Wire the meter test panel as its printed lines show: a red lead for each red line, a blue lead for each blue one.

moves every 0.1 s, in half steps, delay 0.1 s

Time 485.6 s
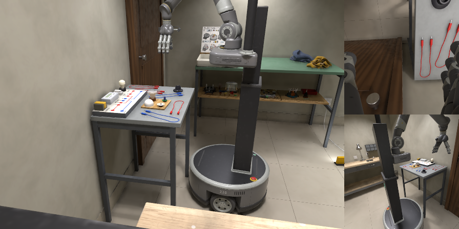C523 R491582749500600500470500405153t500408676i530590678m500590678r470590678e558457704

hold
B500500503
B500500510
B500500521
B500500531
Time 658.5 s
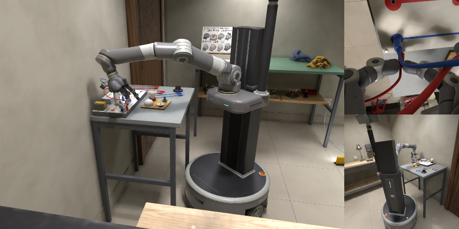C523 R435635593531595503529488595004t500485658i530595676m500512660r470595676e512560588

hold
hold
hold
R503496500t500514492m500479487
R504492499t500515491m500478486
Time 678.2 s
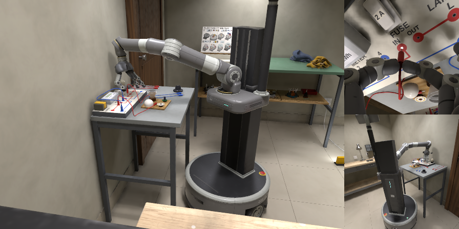C523 R427631659512598484579501562004t500484659i530594676m500511661r470608670e499562613

R503504500496500501500m500469476
R501506501t500521485
R501508501
R500510500
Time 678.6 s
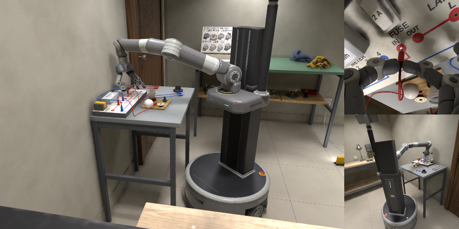C523 R427632659511598482579502562003t500485659i530594676m500511661r470608670e499561613

R500510500
hold
hold
R499510501501500499500
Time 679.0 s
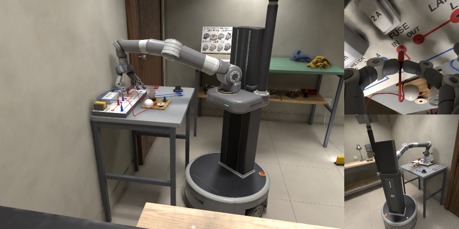C523 R427633659511598482579503562003t500485659i530594676m500511661r470608670e499562613

R499514501
R498518504501500499500
R498518504503500497500
R499520501
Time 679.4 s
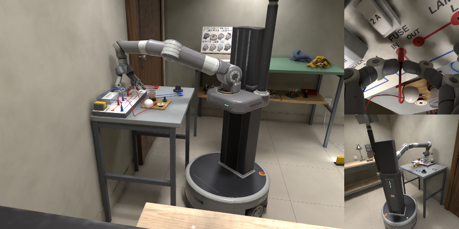C523 R427635659511598483579501562004t500485659i530594676m500511661r470608670e499563613

R500520500
R501524501
R500528500500500497500
R500524500
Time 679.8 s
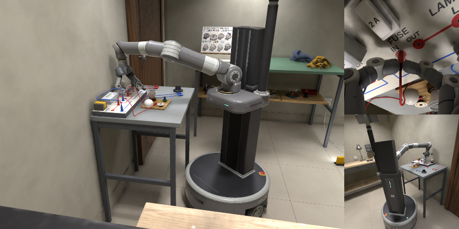C523 R426636659512598484579501562004t500485659i530594676m500512661r470608670e498564613

hold
hold
hold
hold
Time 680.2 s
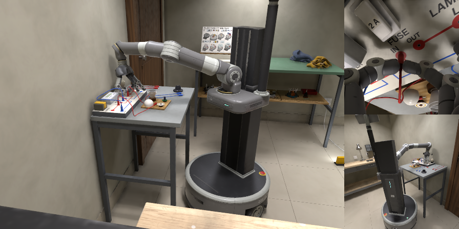C523 R426636660512598484579500562004t500485659i530594676m500512661r470608670e498565614

R500508497t500514491m500477486
R500500497500500500500t500504498m500494497
R500498497t500499500m500501500
R500498497t500497500m500502500
R499490499t500496500m500504500
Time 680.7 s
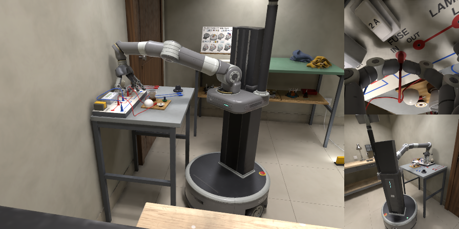C523 R426636660512598483579500562004t500484659i530594676m500511661r470608670e498564613

R500480500t500494500i500504498m500507500r500502499
R500462500t500495499i500514493m500507499r500509493
R500444500t500497499i500522487r500507494
R500434500i500520488r500506495e508478514
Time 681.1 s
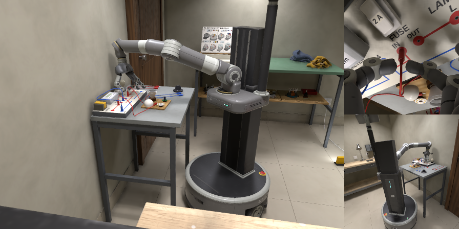C523 R426631659512598484579501562015t500479659i530599674m500518661r470610669e499562614

R501432501r500513489
R506446503501504499500i500508494r500514489
R511462509503510497500i500506495m500499500
R523482522509522495500
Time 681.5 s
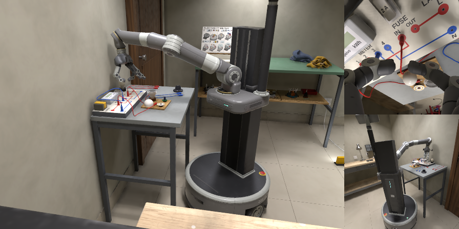C523 R427617660512598484579500561019t500478658i530619661m500520660r470617664e501556617

R539494535516534493500r500504496
R557506548521548493500
R568516560526560492500i500501499r500503497
R573532566530566494500r500503497e493550443
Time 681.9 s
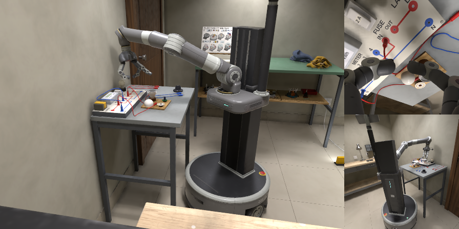C523 R435615667513599492592491538018t500478658i530624658m500519660r470622660e503556611

R576548566531568495500e485574440
R573564563530564499500e480594447
R568574560528558501500e480602458
R553570547523546501500r500503497e482594475
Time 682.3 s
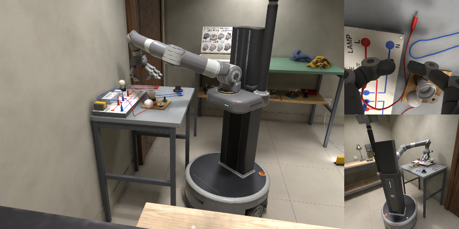C523 R452625682514599506598487485018t500478658i530624657m500519660r470621660e500570599

R537556533517532500500
R522538520510518499500
R510522507504508499500r500503497
R504510502
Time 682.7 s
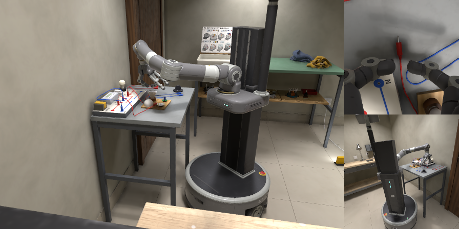C523 R461638690517598514590491457018t500478658i530624657m500519660r470620661e497588595

Rr500503497
R499500499500500500500r500503497
Rr500503497
R500502500r500503497
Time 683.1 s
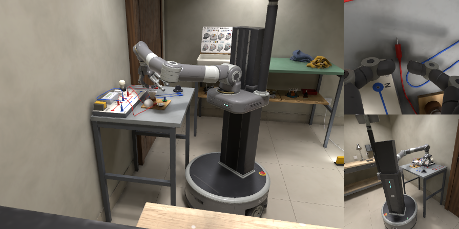C523 R461639690517597515590491457018t500478658i530624657m500519660r470618663e497588595

R501512501500496500500
R501522501500492500500r500505496
R500526500501492501500
R500524500501492501500r500506495
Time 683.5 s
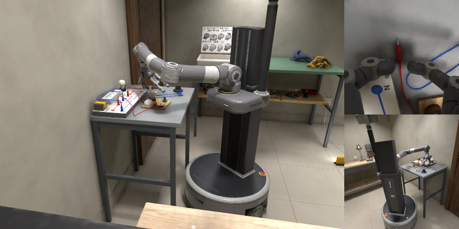C523 R461642690517597515591491459018t500478658i530624657m500519660r470616664e497590594

R500524500r500505496
R500524500r500505496
R500520500
R500512500
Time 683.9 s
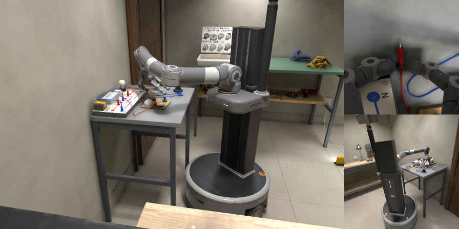C523 R461648690515597516592492462018t500478658i530624657m500519660r470623658e498594593

R500506500
Rr500502498
hold
hold
